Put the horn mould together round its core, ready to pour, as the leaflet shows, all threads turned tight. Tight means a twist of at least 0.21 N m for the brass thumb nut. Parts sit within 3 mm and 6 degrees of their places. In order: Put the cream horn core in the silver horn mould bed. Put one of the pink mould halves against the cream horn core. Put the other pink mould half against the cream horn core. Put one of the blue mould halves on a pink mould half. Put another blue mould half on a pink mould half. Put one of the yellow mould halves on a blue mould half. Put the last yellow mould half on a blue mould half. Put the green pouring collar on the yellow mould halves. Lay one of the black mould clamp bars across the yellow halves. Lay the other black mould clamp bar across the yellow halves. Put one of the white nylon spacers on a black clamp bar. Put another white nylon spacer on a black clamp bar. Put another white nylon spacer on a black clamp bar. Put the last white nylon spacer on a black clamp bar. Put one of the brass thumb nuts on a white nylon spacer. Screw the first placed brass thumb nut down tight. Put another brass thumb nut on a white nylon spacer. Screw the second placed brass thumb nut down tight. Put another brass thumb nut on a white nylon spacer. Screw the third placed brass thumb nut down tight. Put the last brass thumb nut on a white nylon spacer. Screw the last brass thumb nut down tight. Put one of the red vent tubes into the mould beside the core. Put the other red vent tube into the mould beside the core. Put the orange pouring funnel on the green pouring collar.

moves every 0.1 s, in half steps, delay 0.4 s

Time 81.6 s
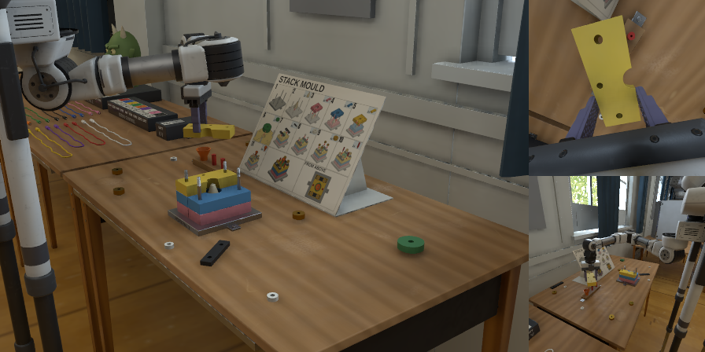C520 R451613663500600500473500404054e476550576

R526480394499592502500
R530484392500592500500
R531488390500590500500
R536492388500586500500
R537496390499582502500
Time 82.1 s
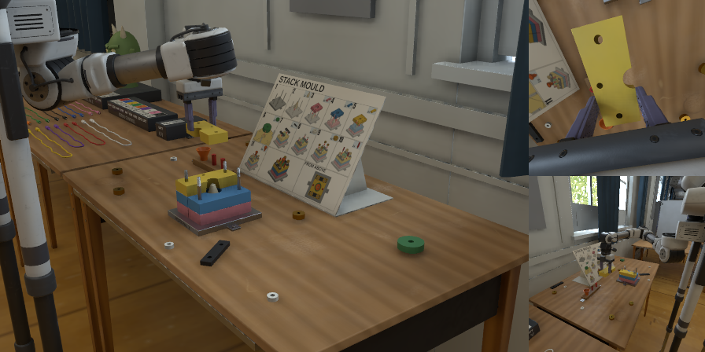C520 R457605632500600500407500462054e470542540

R539498391499578502500
R540500392498572499500
R540504392498564499500
R535506403498552499500e435508440
R530510419499538502500e449512455
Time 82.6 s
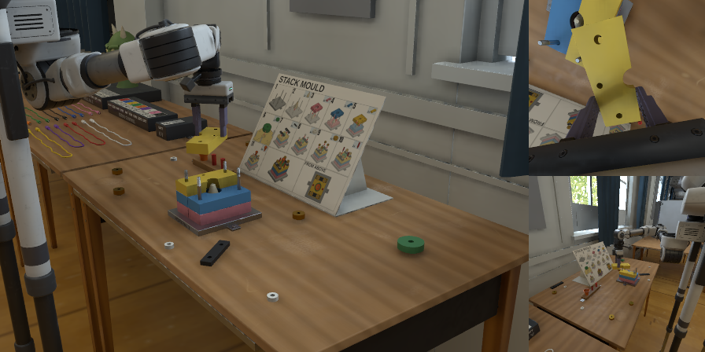C520 R466603604499600500408499540054e452538511

R520514445499526502500
R513514467500516500500
R507508485498508499500
hold
hold
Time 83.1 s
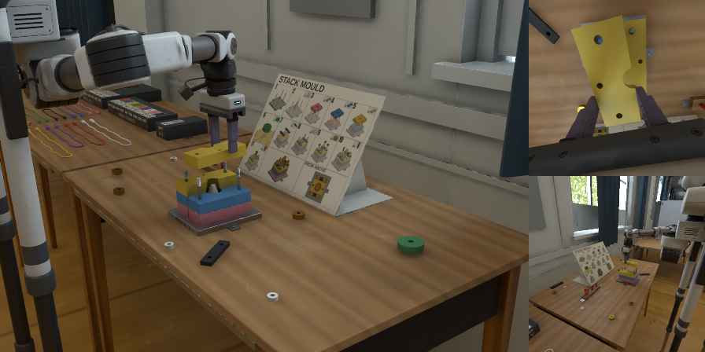C520 R475605579499600500438500578054e437540497

hold
hold
R496506502502500501500
R495514504
R496516505
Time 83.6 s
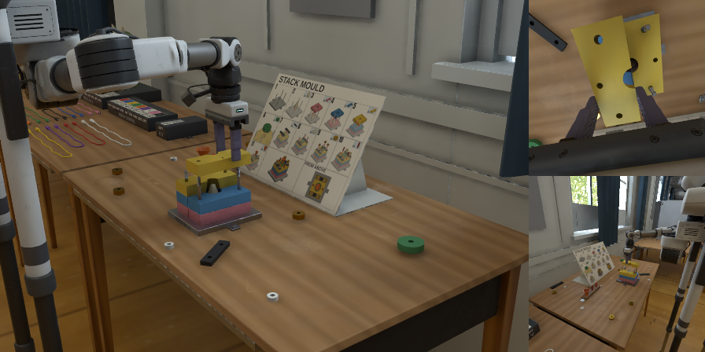C520 R476606576500600500442500582054e436540496

R499516502
R500518500
R500520500
R500520500
R500520500
R500516500
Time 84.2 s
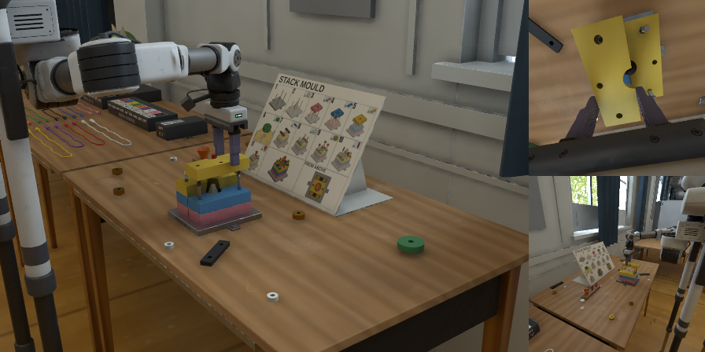C520 R476610577500600500442499582054e436542496

R500510500
hold
hold
hold
R498514499
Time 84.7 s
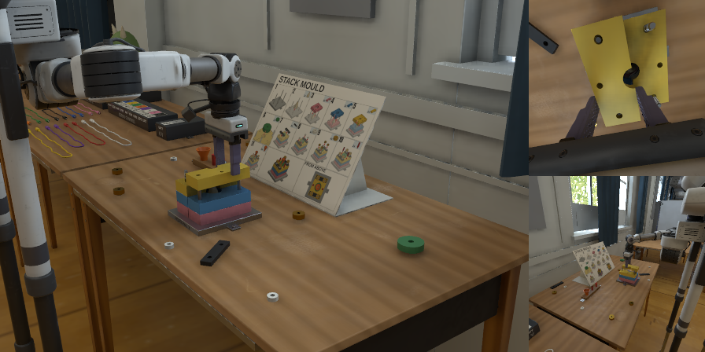C520 R476615577500600500442499582054e437544496

R498528499
R500524500
R500512500499500502500
R500504500
hold
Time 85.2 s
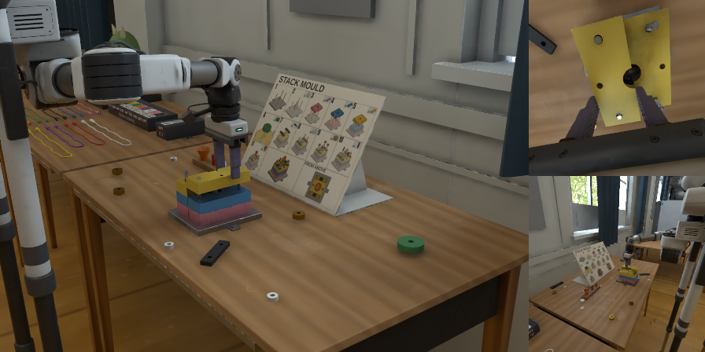C520 R475619577500600501442499582054e437546496

hold
hold
R500500500500500500510
R500500500500500500506
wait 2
R500494500
